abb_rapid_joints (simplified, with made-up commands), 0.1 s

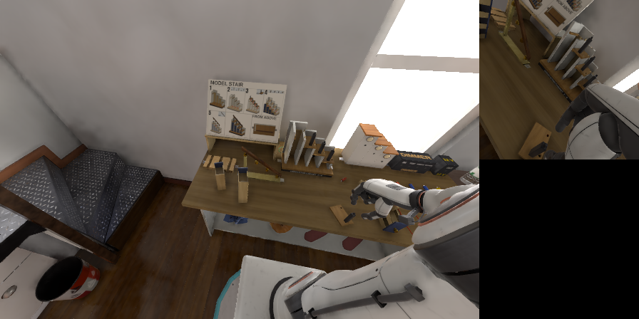R joints 54 0 126 30 63 -122, 410 -250 125, 1 0 -100, 93 38 1, 21, tips 21 37 176, 21 97 179, 9 62 105, -14 57 94, -30 55 84. Torso joints 450. Base. Camera 20 170 719, 69 13 -71, 18 -98 0
MoveAbsJ [54.0,0.1,125.9,29.6,63.4,-121.8], v10, fine, tool0;
g_MoveTo 21.2;
Set_thumb [21.4,37.1,176.2];
Set_index [21.4,97.4,178.5];
Set_middle [9.1,61.9,105.3];
Set_ring [-14.0,57.0,93.6];
Set_little [-30.5,55.2,84.4];
Set_torso [450.1];
Set_base [0.0,0.0,0.0];

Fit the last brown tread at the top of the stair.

MoveAbsJ [53.8,2.0,127.8,32.7,60.2,-124.2], v150, fine, tool0;
g_MoveTo 16.3;
Set_thumb [21.4,40.1,176.2];
Set_index [21.4,92.5,178.5];
Set_ring [-14.0,57.1,93.7];
Set_little [-30.2,55.1,84.3];
Set_base [0.1,0.1,0.0];
